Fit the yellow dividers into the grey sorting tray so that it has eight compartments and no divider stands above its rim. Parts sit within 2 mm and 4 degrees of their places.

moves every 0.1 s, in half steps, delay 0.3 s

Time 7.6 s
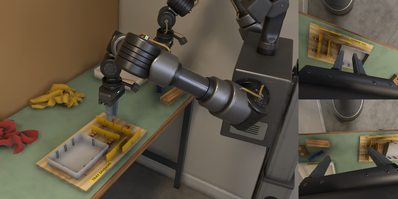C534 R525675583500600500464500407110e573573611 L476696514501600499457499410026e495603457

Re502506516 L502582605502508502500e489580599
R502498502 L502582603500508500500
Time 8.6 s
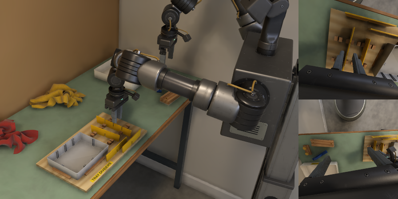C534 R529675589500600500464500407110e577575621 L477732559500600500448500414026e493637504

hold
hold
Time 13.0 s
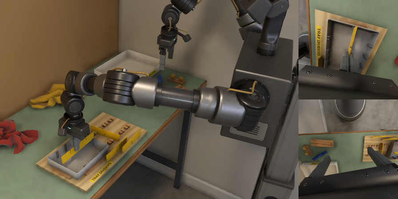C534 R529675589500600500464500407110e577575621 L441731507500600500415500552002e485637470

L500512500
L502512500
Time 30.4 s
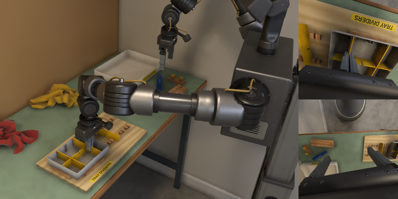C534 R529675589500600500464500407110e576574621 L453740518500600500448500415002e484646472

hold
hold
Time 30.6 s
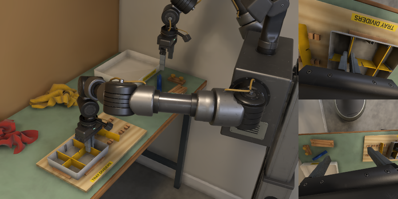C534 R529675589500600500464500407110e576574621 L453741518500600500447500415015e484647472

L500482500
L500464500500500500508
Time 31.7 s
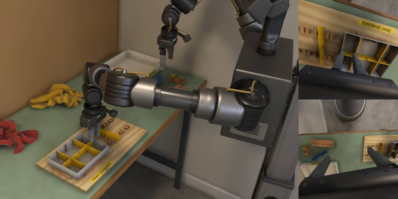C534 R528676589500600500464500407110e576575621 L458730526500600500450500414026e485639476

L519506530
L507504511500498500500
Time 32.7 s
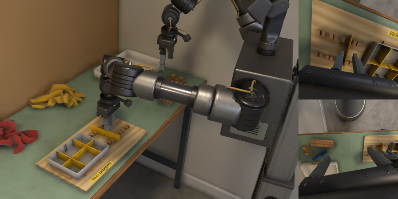C534 R529675589500600500464500407110e576575621 L469732545500600500455500411026e488641491

L498540500
L500534500
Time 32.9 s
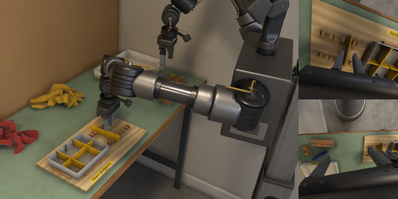C534 R529675589500600500464500407110e576575621 L469733545500600500455500411026e488642492

L500520500500500500474
hold
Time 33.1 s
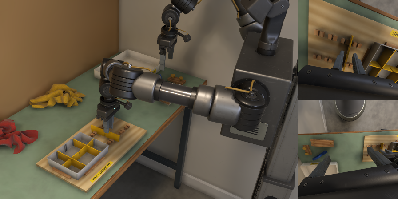C534 R529675589500600500464500407110e576575621 L469737545500600500455500411026e488644492

L502502500
hold
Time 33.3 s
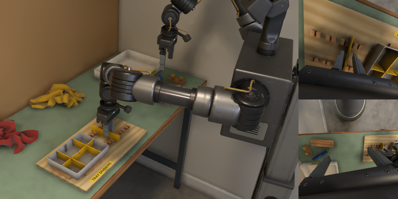C534 R529675589500600500464500407110e576575621 L469741545500600500455500411026e488647493

L500496500
L500480500
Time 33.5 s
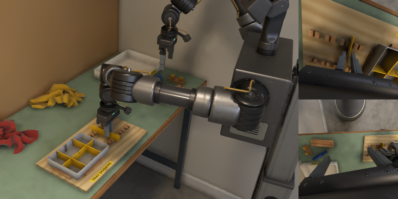C534 R529675589500600500464500407110e576575621 L469742545500600500455500411007e488648493

L500458500
L500434500e497452488
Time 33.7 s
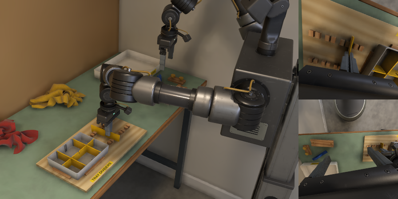C534 R529675589500600500464500407110e576575621 L469742545500600500455500411002e488648493

L498424496e500442486
L492442485500502500500
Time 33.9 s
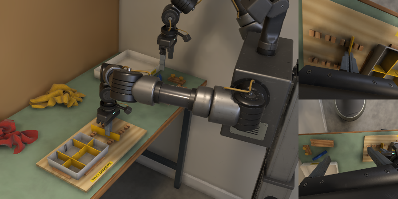C534 R528675589500600500464500407110e576575621 L469740545500600499455500411002e488647493

L482470468
L463492439500504500500
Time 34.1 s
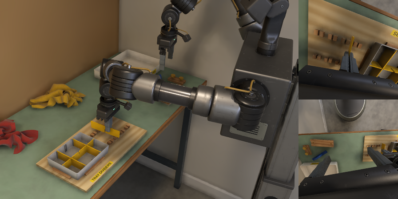C534 R528675589500600500464500407110e576574621 L469734545500600500455500411002e488643492

L444500411500506500500
L436506394500506500500
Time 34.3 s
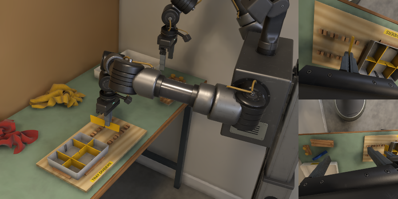C534 R529675589500600500464500407110e576574621 L469727544500600500454500411002e488637490

L434510392500506500500e491500424
L437514398500506500500e495500439
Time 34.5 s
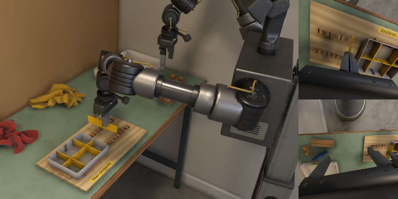C534 R529675589500600500464500407110e576574621 L465726539500600500453500412002e487637485

L446516411500506500500
L463514437
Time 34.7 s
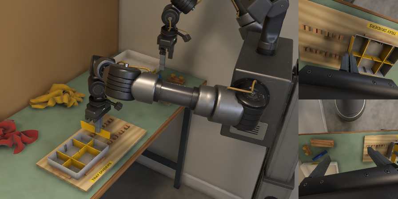C534 R528675589500600500464500407110e576574621 L459727528500600500451500413002e485637477

L480508465
L491504487
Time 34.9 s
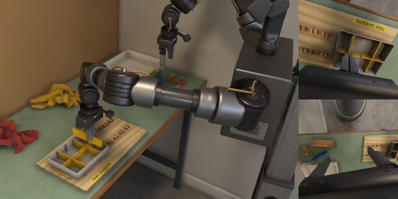C534 R528675588500600500464500407110e576574621 L452728517500600500449500414002e485637471

hold
hold
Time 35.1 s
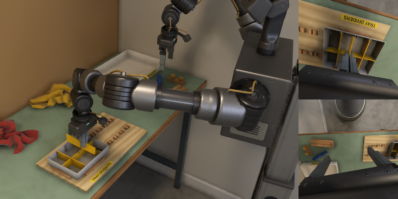C534 R529675589500600500464500407110e576575621 L448729510500600500448501415002e485638466

hold
hold
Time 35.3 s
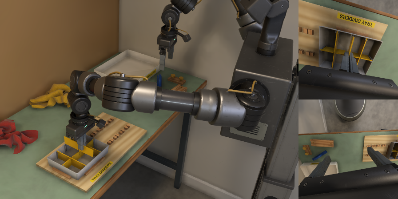C534 R528675589500600500464500407110e576575621 L447730508500600500448500415002e485638466

L500502500500502500500
L502504500
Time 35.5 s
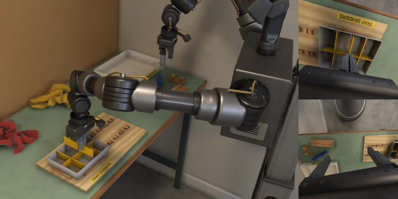C534 R529675589500600500464500407110e576575621 L447730508500600500448500415002e485638466

L502508500
L500510500
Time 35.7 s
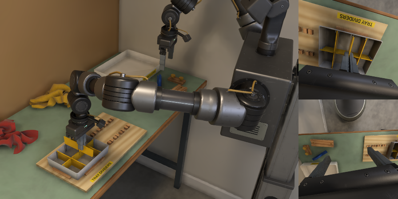C534 R529675589500600500464500407110e576575621 L447730508500600500448500415002e485638466

L500510500
L500512500
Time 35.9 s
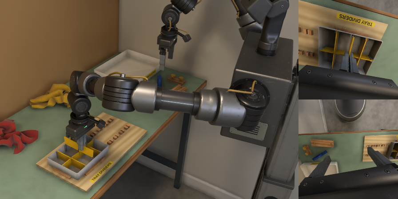C534 R529675589500600500464500407110e576575621 L447731508500600500447500415002e485638466

L500512500
L500512500
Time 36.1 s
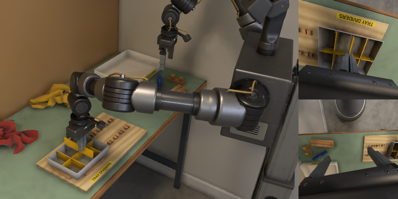C534 R529675589500600500464500407110e576575621 L447731508500600500447500415002e484639466

L502512500
L502512500
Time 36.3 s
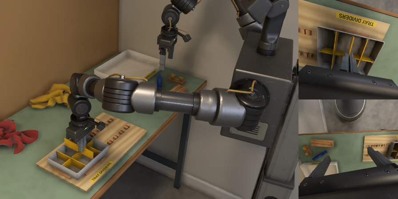C534 R529675589500600500464500407110e576575621 L447733508500600500447500415002e484640466

L500512500
L500512500
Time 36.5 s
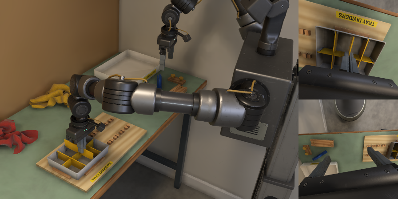C534 R529675589500600500464500407110e576575621 L447734508500600500447500415002e484641466

L500512500
L500512500
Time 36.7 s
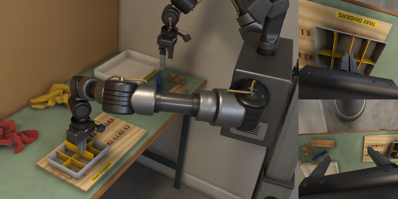C534 R529675589500600500464500407110e576575621 L447735508500600500447500415002e484642466

L500512500
L500510500
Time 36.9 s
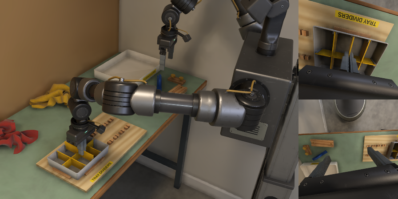C534 R529675589500600500464500407110e576575621 L447737508500600500447500415002e484643467

L500510500
L502510500500500500516
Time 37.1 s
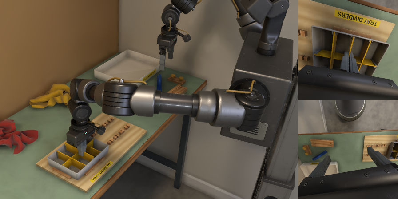C534 R529675589500600500464500407110e576575621 L447738508500600500447500415002e484643467

L502508500
hold
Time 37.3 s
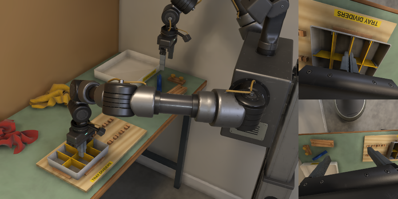C534 R529675589500600500464500407110e576575621 L447739508500600500447500415002e484644467

hold
hold
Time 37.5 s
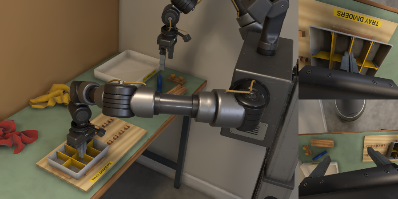C534 R529675589500600500464500407110e576575621 L447740508500600500447500415002e484645467

hold
hold
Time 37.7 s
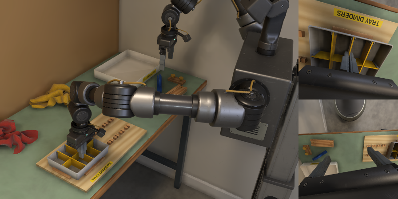C534 R529675589500600500464500407110e576575621 L447741508500600500447500415002e484645467

hold
hold
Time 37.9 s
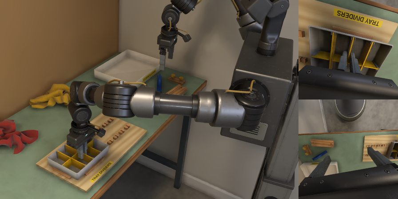C534 R529675589500600500464500407110e576575621 L447741508500600500447500415016e484645467

hold
L500484500
L500464500500500500532
L500430500e503450492
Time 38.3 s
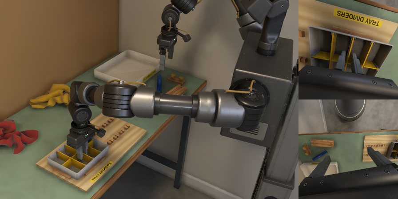C534 R529675589500600500464500407110e576575621 L447741508500600500447500415018e484645467

L504406500e506436487
L518394500e508430481
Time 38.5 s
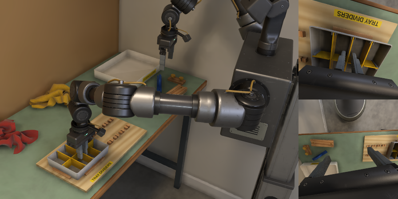C534 R528675589500600500464500407110e576575621 L447739508500600500447500415018e484645467

L534404502e513428477
L536432502e512440483
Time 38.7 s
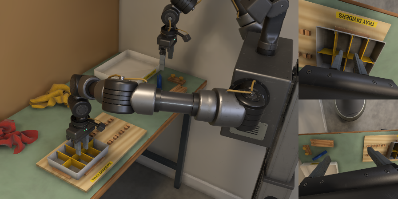C534 R528675589500600500464500407110e576574621 L447731508500600500447500415039e484641466

L530462501e509460489
L518486502
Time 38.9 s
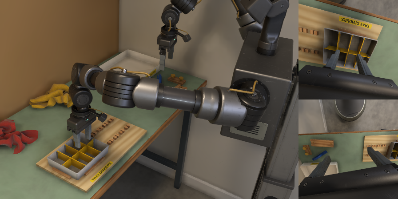C534 R529676589500600500464500407110e576574621 L449720509500600500447500415050e485633464

L506496501
hold
